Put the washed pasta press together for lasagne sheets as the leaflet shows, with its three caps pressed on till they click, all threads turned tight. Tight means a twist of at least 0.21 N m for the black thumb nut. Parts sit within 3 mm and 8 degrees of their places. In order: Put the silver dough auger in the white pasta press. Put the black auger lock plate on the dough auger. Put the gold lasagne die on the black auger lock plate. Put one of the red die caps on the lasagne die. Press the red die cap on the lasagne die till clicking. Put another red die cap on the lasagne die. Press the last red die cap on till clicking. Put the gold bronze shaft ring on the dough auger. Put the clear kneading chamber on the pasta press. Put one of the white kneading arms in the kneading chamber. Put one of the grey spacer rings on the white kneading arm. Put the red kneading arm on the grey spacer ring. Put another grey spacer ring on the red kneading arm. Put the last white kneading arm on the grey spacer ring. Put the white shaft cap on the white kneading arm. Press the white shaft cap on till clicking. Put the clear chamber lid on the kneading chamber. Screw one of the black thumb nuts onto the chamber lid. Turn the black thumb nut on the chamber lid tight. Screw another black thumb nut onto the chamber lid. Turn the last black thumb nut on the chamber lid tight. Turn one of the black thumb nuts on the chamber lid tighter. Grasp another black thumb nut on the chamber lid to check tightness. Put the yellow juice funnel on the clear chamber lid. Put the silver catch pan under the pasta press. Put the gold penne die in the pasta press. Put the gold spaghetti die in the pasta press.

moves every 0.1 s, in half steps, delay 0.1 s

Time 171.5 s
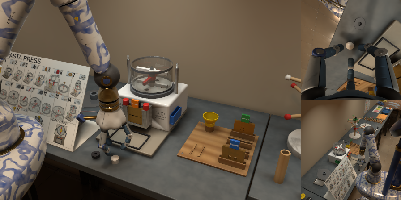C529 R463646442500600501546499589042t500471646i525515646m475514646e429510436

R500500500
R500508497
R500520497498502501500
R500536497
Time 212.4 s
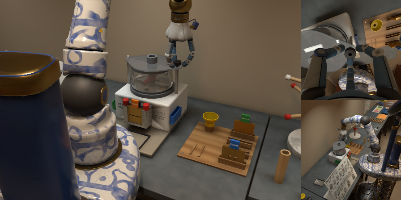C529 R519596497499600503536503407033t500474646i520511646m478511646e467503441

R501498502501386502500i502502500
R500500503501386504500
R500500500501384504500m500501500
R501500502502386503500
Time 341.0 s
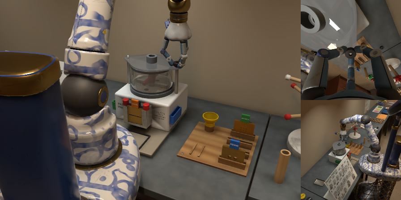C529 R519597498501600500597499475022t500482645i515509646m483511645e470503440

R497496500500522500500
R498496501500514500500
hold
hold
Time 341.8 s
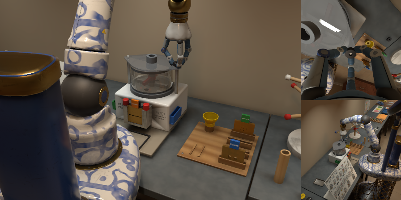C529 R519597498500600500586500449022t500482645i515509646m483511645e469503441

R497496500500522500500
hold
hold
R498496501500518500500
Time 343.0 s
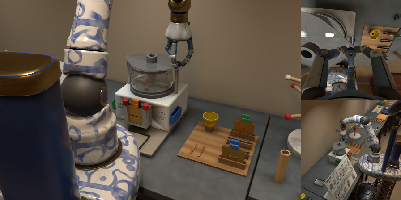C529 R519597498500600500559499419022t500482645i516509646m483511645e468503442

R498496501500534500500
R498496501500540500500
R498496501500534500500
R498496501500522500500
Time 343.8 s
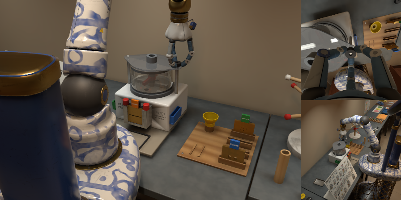C529 R519597498500600499534499406022t500482645i516508646m483511645e467503443

R498496501502514499500
R498496501500526500500e502498496
R498496501500532500500
R498496501500530500500t501527484
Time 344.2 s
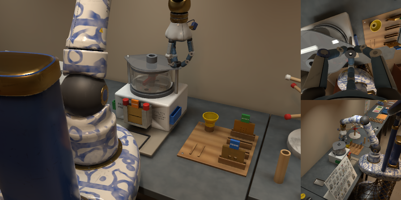C529 R519597498500600500525500403022t500481645i516508646m483511645e467503443

R498496501500528500500
R498496501500524500500t501526484m527476477
hold
hold
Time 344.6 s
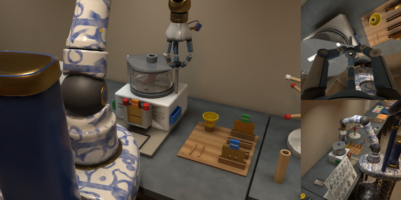C529 R519597498500600499506499400022t500481645i516508646m483511645e467503443

R498496501501502502500
Rt501526484m526475478
Rt501527484
R498496504500504500500t501527484i467482474m525475478
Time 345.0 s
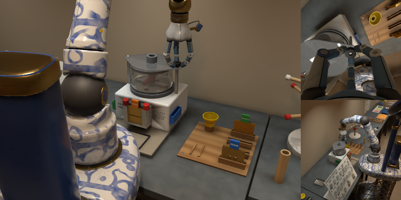C529 R519597497500600500504500400022t500481645i517507646m484511645e467503443

R498496504500514500500t501527484
R497496502500526500500t501527483
R498496501500532500500t501528483
R500496503500532500500t501527484m525474478
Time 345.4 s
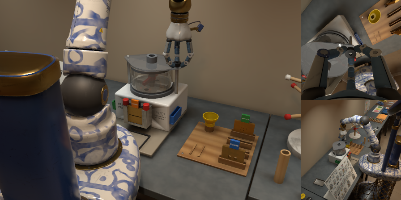C529 R519597497500600500495500400022t500481645i517507646m484511645e467503443

R500496503500528500500t501527484
R500496503500524500500t501527484
R500496503500516500500t502527484i466483474
Rt502527484m524473478
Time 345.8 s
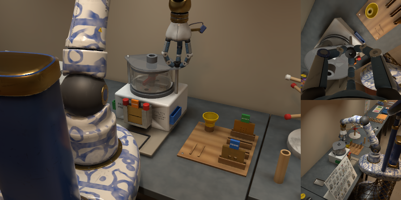C529 R519597497499600500474500403022t500481645i517506646m484511645e466504444

Rt502527484
R500496503t502527484
Rt501521489i472487482m522481484
R500496503502500499500t500507497i490495495m507492496
Rt500499500i501500500m499500500
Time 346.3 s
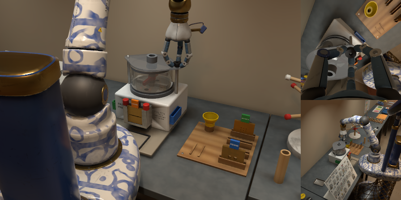C529 R519597498499600500473500404022t500481645i517507646m484511645e466504444

Rt500499500m498499500
Rt500498500i500500499m498499500
Rt500498500i500500499m498500500
R500500500t500497499i501501499m497501499
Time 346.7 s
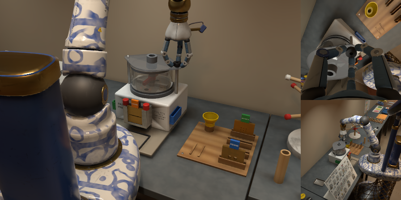C529 R519597498500600500473500404028t500479646i520508647m482513646e466503444

hold
R500500500500494500500t500499500m499500500
R500500500500458500500
R500500500500418500500
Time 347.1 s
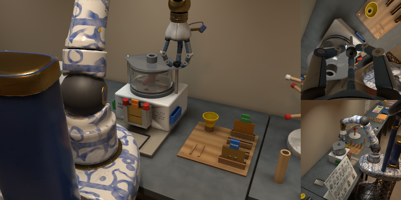C529 R519597498500600500477500403032t500476645i522509646m479513646e466503443

R500498500500396500500
R500498500500392500500i501501500
R500498500500392500500t500499501i502502501m499500501
R500500500500394500500t500498501i501503501m498500501
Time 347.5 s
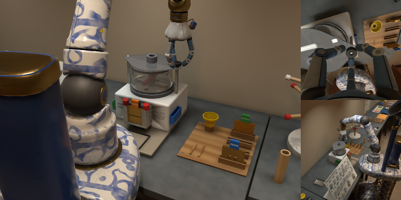C529 R519597498500600500549500413032t500476646i522510646m479513646e469503442

R500500500501392502500
R500500500501394502500i500502500
R500500500503394500500t500499500
R499500498502398499500t500502500i497499500m502498500
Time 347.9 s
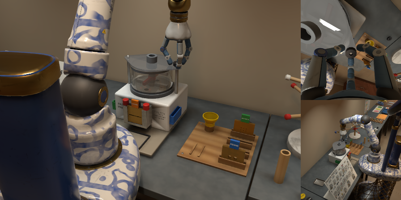C529 R519597498500600500593500463035t500475646i523512647m478513647e470503440

R499498498500434500500t500504500i495498500m504497500
Rt500504500m505497500
R500500500t500504500i495497500m505497500
Rt500504500i496497500m501500500
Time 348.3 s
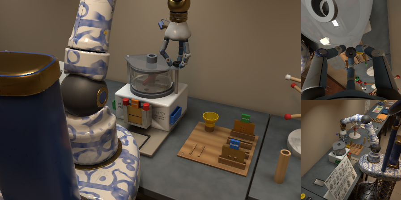C529 R518596498500600500599500511028t500478646i519511647m481511647e472502439

R498500501500500500500t500504500i500500499
R498500501500502500500t500504498i493496496m508495496
R500500500500508500500t500514493i480488488m522487487
R500500500500516500500t500522487i470483480m532482478
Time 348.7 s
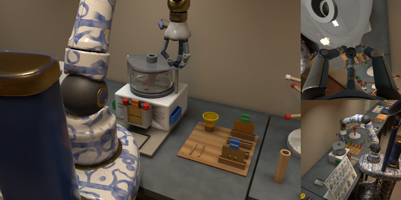C529 R518597498500600500600500509024t500481646i517510646m481511647e472502439

R500500500500524500500t500523486i469483478m533481476
R500498500500526500500t500524486i467484477m534479475
R500498500500524500500t500525484i464485474m534477472
R501498502500522500500t500525485m533476473
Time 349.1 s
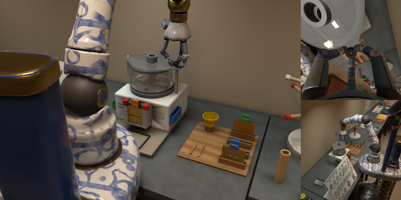C529 R518597498500600500600500494021t500483645i518506646m484512646e471502439

R501498502500522500500i463487474
R501498502500518500500i462488474m531474473
R500498503500512500500i461490474
hold
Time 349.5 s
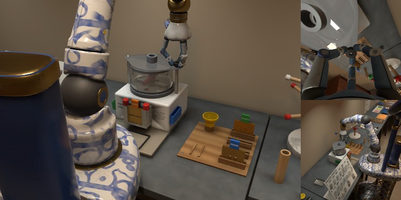C529 R518597498500600500598500481021t500483645i519504645m486513646e471503440

Ri460491474m529472473
hold
Ri460492474m529471473
R501498502500512500500
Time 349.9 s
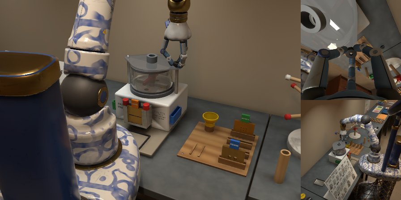C529 R518597498500600500598500480021t500483645i518505646m485513646e471503440

R501498502500528500500
R501498502500530500500i460492474
hold
Rt501525485i460493474m529470473
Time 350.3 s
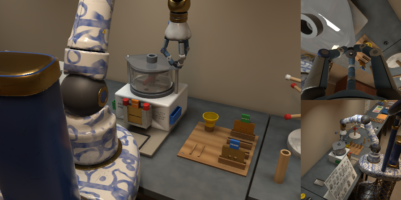C529 R518597498500600500594500465021t500483645i518506646m485513646e470503440

hold
Rt501525485i459494474m529470472
R500498500500510500500
R500498500500520500500
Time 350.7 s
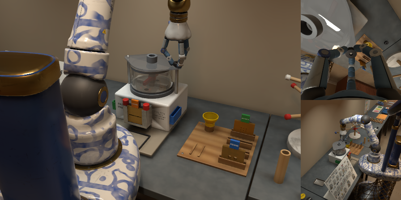C529 R518597498500600500594500465021t500483645i517506646m484512646e470503440

R500498500500526500500t501525485i459495474m529469472
R500498500500526500500
R500498500500518500500
R500498500500510500500
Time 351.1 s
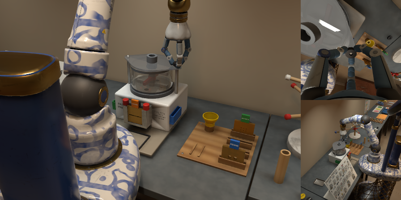C529 R519597498500600500587499450021t500483645i517507646m483512647e470503441

Rt501525485i459496473m529469471
hold
hold
R500498500501510502500
R500498500501520502500
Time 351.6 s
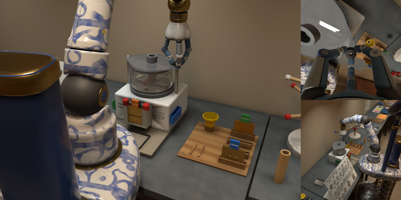C529 R519597498500600500586499449022t500483645i517508646m483512647e470503441

R500498500500526500500
R499498498500526500500
R498498501500520500500t501526484i466488476m529469470
Rt501526484i471483478m529469471
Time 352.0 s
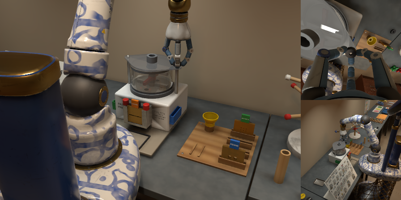C529 R519597498500600500579500438022t500482645i508518644m484511646e469503441

Rt501526484i472482478
hold
R498498501t501526484i472481479
R498498501502510499500
R498498501502520499500i473480479
